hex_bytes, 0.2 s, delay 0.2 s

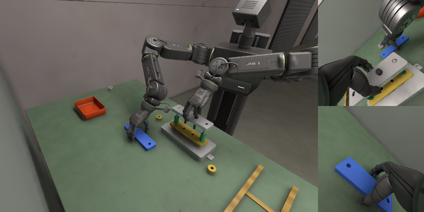R -52 504 546, 0 100 1, -75 0 -66, 64, tips 13 1 105, 20 77 106, 5 78 106, -8 34 56, -18 33 50. L 155 384 540, 0 100 0, 75 0 66, 43, tips 13 -11 105, 21 -67 106, 6 -67 105, -8 -35 48, -18 -34 43. Camera 1368, 4 54 84, 100 -7 0

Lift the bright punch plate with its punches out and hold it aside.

80080178380080080035D8008008008008008008008008008008008008008008006BB7AB6E2800800800A48800800800800800800800800800800800800800800800
